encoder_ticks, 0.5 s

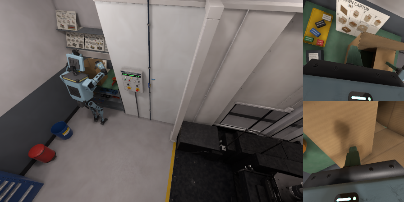R joints 111 14 -89 78 93 -67 -122, 561 36 1151, 28 38 -88, -18 92 34, 0. L joints 103 45 -43 91 65 -114 43, 538 347 1335, 55 3 -84, 18 -98 9, 0. Torso joints 504. Base. Camera -1013 -1786 2589, 61 25 -75, 38 -92 0
3308,2211,1031,2934,3109,1285,655,0,3220,2555,1562,3078,2790,756,2539,0,504,0,0,2048

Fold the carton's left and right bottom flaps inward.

3308,2212,1029,2934,3106,1283,654,0,3180,2677,1534,3081,3049,866,2590,0,503,0,0,2048
